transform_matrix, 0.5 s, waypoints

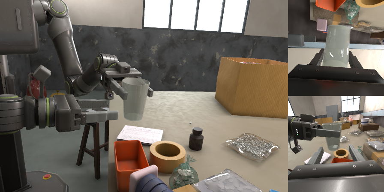R 678 86 186, 34 94 -7, 94 -34 0, 76. L 705 162 220, 95 -23 -22, 23 97 -3, 68. Camera 1058 -197 365, -65 71 -29, 73 68 5
right matrix: 0.025 0.941 0.339 0.678 0.067 -0.339 0.938 0.086 0.997 -0.001 -0.072 0.186; gripper: 0.076
left matrix: -0.222 0.234 0.947 0.705 0.027 0.972 -0.234 0.162 -0.975 -0.026 -0.222 0.220; gripper: 0.068

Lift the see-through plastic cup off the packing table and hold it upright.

left matrix: -0.169 0.257 0.952 0.708 0.049 0.967 -0.252 0.145 -0.984 0.004 -0.176 0.227; gripper: 0.067
